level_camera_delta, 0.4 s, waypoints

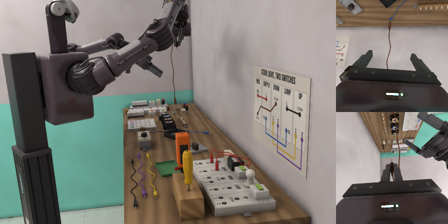R 42 61 1725, -10 67 73, -99 0 -14, 10. L -54 212 1756, 79 62 -2, 3 0 100, 110. Base. Camera 546, -1 23 97, 100 5 0

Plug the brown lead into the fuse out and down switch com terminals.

R500500500500500500490 L528503499 B500500500
